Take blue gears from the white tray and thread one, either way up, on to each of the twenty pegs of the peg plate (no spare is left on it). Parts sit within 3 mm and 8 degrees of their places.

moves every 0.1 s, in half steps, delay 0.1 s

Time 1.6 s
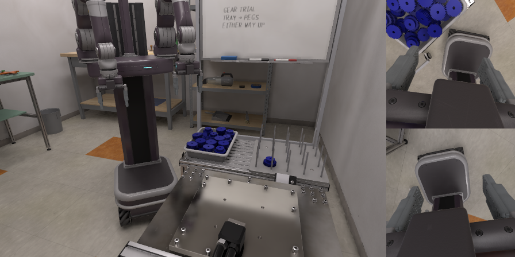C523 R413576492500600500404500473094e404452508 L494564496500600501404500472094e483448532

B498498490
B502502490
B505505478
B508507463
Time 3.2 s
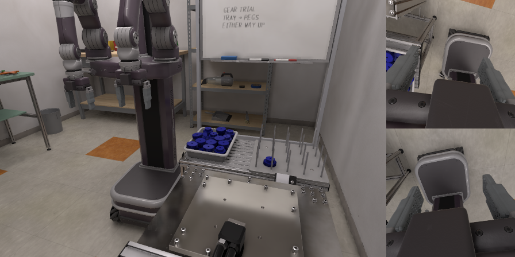C523 R378576492500600500405500531094e379452511 L448564450500600501404500530094e457448488

hold
hold
hold
hold
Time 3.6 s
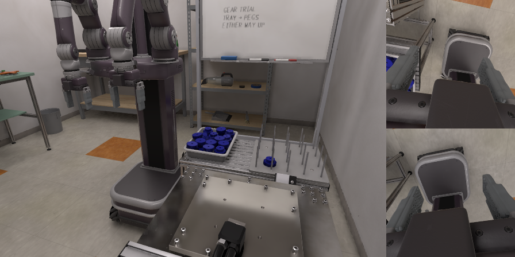C523 R376576492500600500406500534094e377452512 L444564448500600501405500533094e454448484

hold
E501500
E513503
E538509
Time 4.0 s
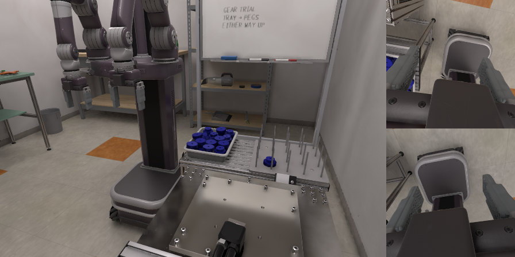C523 R376576492500600500406500534094e377452512 L444564448500600501405500533094e454448484

E571518
E604526
E631533
E648537
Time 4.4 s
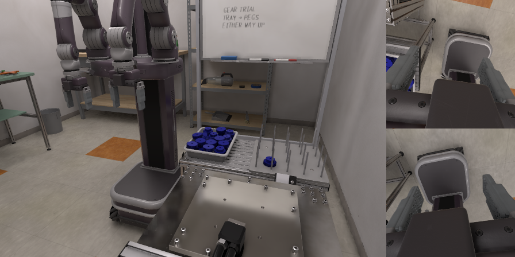C523 R376576492500600500406500534094e377452512 L444564448500600501405500533094e454448484

E654538
E649537
E631532
E605526
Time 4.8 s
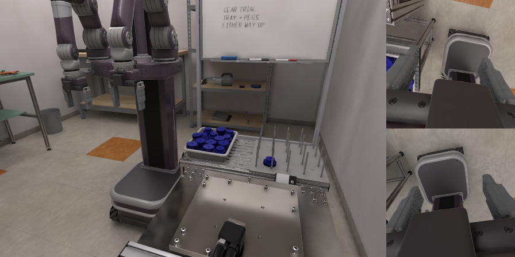C523 R376576492500600500406500534094e377452512 L444564448500600501405500533094e454448484

E569517
hold
hold
hold
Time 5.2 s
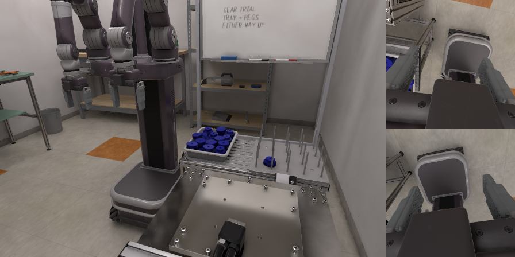C523 R376576492500600500406500534094e377452512 L444564448500600501405500533094e454448484

hold
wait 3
R501502502 L501502502
R501514502e500516500 L501514502e500516500
R501530502e500532500 L501530502e500534500
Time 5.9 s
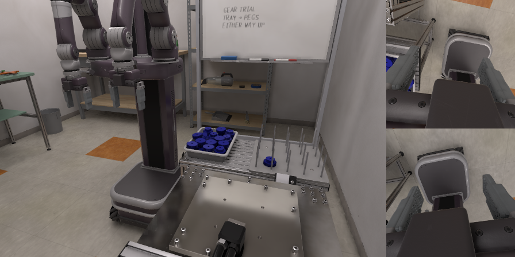C523 R376576492500600500406500534094e377452512 L445564448500600501405500533094e454448484

R499546503e499546498 L499544503e499546498
R499554503e499554492 L499554503e497550493
R499550503e499550494 L499550503e498548494
R500542500e500542500 L501542502e500544500
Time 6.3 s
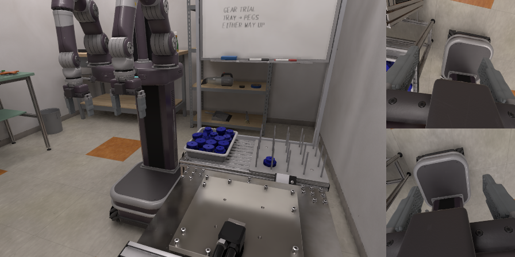C523 R376585492500600500406500534094e377461511 L444573448500600501405500533094e454457484

R501540502e501542502 L501538502e501542502
R501540502e501544502 L501540502e500544500
R501542502e500544500 L500542500e500544500
R500542500e500544500 L500542500e500546500
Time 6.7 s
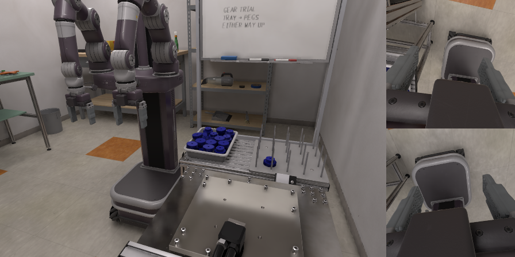C523 R376595492500600500406500534094e377470511 L445582448500600501405500533094e454466484

R501536502e500538504 L499536503e502540504
R499522503e499526509 L499522503e501530506
hold
L501500502
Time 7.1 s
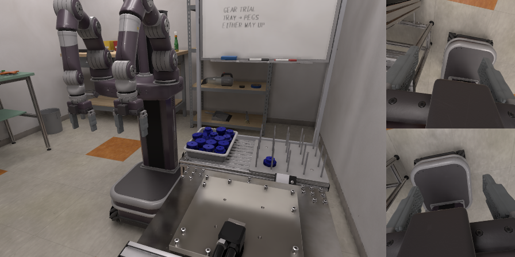C523 R376602492500600500406500534094e377478512 L444590448500600501405500533094e454474484

R500500500
hold
hold
L526500504500496500500
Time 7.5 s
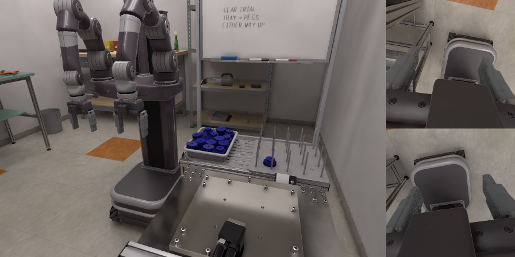C523 R376602492500600500406500534094e377478512 L445590448500600501405500533094e454474484

L553502508500492500494
L582504508500486500500
L598506510500484500496
L609506510499482498500
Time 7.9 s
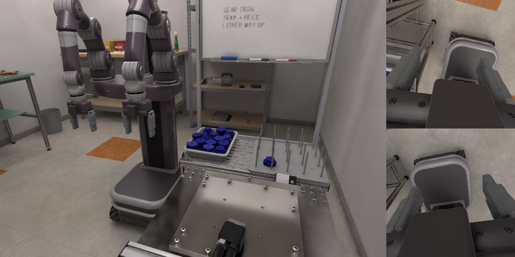C523 R376602492500600500406500534094e377478512 L454591449500600501404499527088e460474484

L609506510499482498495
L610506512499482498500
L610508512499482498496
L611508511498482496500
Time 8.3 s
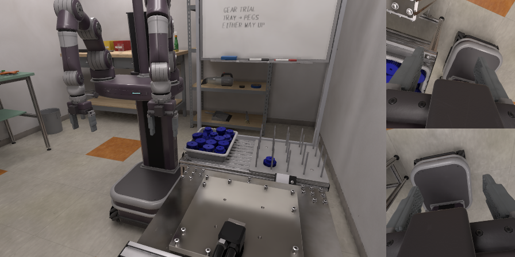C523 R376602492500600500406500534094e377478512 L476592451499600501401499515079e473474484

L611506509500482496496
L610504512501482497500
L610506512499482498496
L611506511499482498500
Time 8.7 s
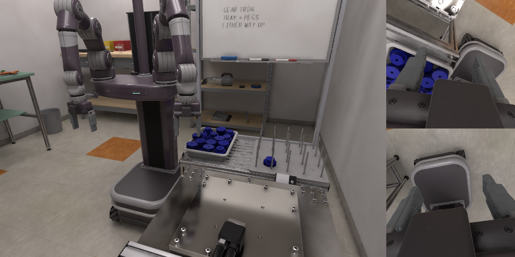C523 R376602492500600500406500534094e377478512 L499594453499600501400499502071e487476485

L610506512501482497496
L610506512500482496500
L609506510498482496496
L610504512499482498500
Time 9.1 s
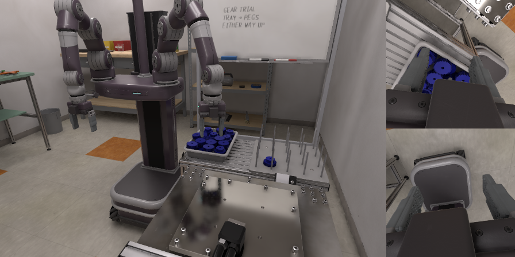C523 R376602492500600500406500534094e377478512 L521596455499600500401499489063e500480486

L610504512501482497496
L610504512501482497500
L610506512499482498496
L610506512498482496500
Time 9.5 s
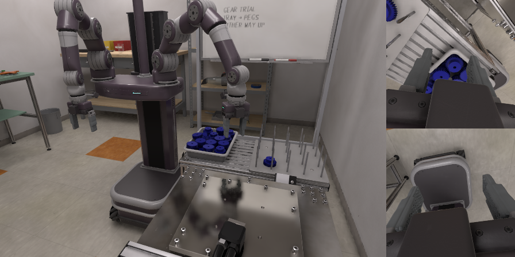C523 R376602492500600500406500534094e377478512 L544597457499600501403499476055e512486488

L609506510498482496496
L607506511501482497500
L602504510501484497500
L585504509499486498500
